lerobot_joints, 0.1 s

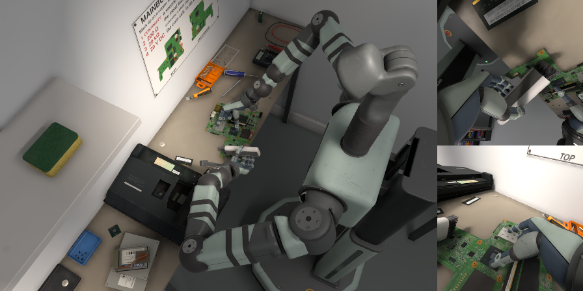R joints 96 55 40 111 -5 11 -45, 472 -151 767, -7 58 -81, 99 11 0, 46, tips 13 -1 106, 16 77 107, 5 38 53, -9 36 47. L joints 71 38 82 113 34 -8 87, 360 -53 804, 10 -99 -10, 43 -4 90, 36, tips 11 -13 105, 18 -61 105, 4 -62 105, -11 -63 102. Torso joints 675. Base. Camera 130 523 1971, 24 -42 -87, -90 -44 -4
{"right_j1.pos": 96.4, "right_j2.pos": 55.0, "right_j3.pos": 39.6, "right_j4.pos": 110.8, "right_j5.pos": -4.9, "right_j6.pos": 11.2, "right_j7.pos": -44.7, "right_grip.pos": 57, "right_thumb_x.pos": 13.4, "right_thumb_y.pos": -1.3, "right_thumb_z.pos": 105.8, "right_index_x.pos": 15.8, "right_index_y.pos": 76.9, "right_index_z.pos": 107.4, "right_middle_x.pos": 5.2, "right_middle_y.pos": 37.7, "right_middle_z.pos": 52.7, "right_ring_x.pos": -8.6, "right_ring_y.pos": 36.0, "right_ring_z.pos": 47.1, "left_j1.pos": 70.5, "left_j2.pos": 38.1, "left_j3.pos": 82.2, "left_j4.pos": 112.6, "left_j5.pos": 33.8, "left_j6.pos": -7.8, "left_j7.pos": 86.8, "left_grip.pos": 45, "left_thumb_x.pos": 10.8, "left_thumb_y.pos": -12.8, "left_thumb_z.pos": 104.5, "left_index_x.pos": 17.7, "left_index_y.pos": -61.2, "left_index_z.pos": 105.2, "left_middle_x.pos": 3.6, "left_middle_y.pos": -62.3, "left_middle_z.pos": 105.2, "left_ring_x.pos": -10.7, "left_ring_y.pos": -63.3, "left_ring_z.pos": 102.3, "t1.pos": 674.6, "forward.pos": 0.0, "left.pos": 0.0, "turn_left.pos": 0.0}

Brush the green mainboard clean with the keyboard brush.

{"right_j1.pos": 96.1, "right_j2.pos": 54.4, "right_j3.pos": 39.5, "right_j4.pos": 110.1, "right_j5.pos": -4.1, "right_j6.pos": 11.0, "right_j7.pos": -44.0, "right_grip.pos": 39, "right_thumb_x.pos": 13.4, "right_thumb_y.pos": 13.5, "right_thumb_z.pos": 107.6, "right_index_x.pos": 13.6, "right_index_y.pos": 65.7, "right_index_z.pos": 108.5, "right_middle_x.pos": 5.2, "right_middle_y.pos": 37.7, "right_middle_z.pos": 52.6, "right_ring_x.pos": -8.6, "right_ring_y.pos": 36.0, "right_ring_z.pos": 47.1, "left_j1.pos": 70.0, "left_j2.pos": 38.4, "left_j3.pos": 81.8, "left_j4.pos": 115.0, "left_j5.pos": 33.3, "left_j6.pos": -5.7, "left_j7.pos": 87.5, "left_grip.pos": 26, "left_thumb_x.pos": 14.8, "left_thumb_y.pos": -39.7, "left_thumb_z.pos": 98.0, "left_index_x.pos": 17.2, "left_index_y.pos": -48.2, "left_index_z.pos": 102.2, "left_middle_x.pos": 3.0, "left_middle_y.pos": -54.7, "left_middle_z.pos": 103.1, "left_ring_x.pos": -10.3, "left_ring_y.pos": -59.3, "left_ring_z.pos": 101.6, "t1.pos": 674.1, "forward.pos": 0.0, "left.pos": 0.0, "turn_left.pos": 0.0}
